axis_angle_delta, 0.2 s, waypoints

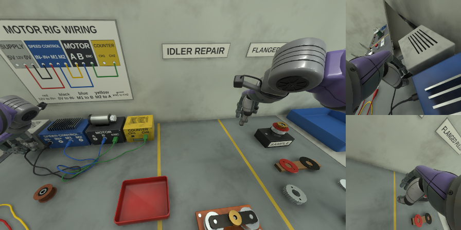R 456 -309 193, 0 0 -100, 87 -50 0, 26, tips 15 26 124, 23 67 125, 6 67 125, -10 40 66. L 586 512 46, 0 1 -100, 0 -100 -1, 16, tips 15 -31 124, 23 -62 126, 6 -62 125, -10 -40 65. Base. Camera 183 -16 443, 79 -15 -59, -18 -98 0

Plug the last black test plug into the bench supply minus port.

right position: 0.0 0.0 0.0; gripper: 2.6; thumb: 0.0 0.0 0.0; index: 0.0 0.0 0.0; middle: 0.0 0.1 0.0; ring: 0.0 0.0 0.0
left position: 0.0 0.0 0.0; rotation: 0.20 -0.54 0.82 0.1; gripper: 1.6; thumb: 0.0 -0.1 0.0; index: 0.1 0.0 0.0; middle: 0.0 0.0 0.0; ring: 0.0 0.0 0.1
base: 0.0 0.0 0.0
